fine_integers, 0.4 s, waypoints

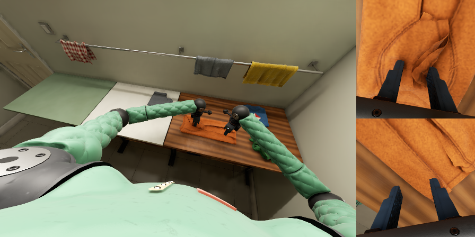R 616 -219 102, 0 0 -100, 82 -57 0, 40. L 681 8 39, 0 0 -100, -100 0 0, 34. Base. Camera 135 15 826, 57 14 -81, 24 -97 0
61564,-21932,10231,27831,14572,23,4044,68090,797,3853,-22246,22153,-7,3376,0,0,0

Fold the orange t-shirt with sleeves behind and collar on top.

61511,-21864,10181,27828,14575,23,4044,68069,795,3822,-22247,22155,-4,0,-1,15,1
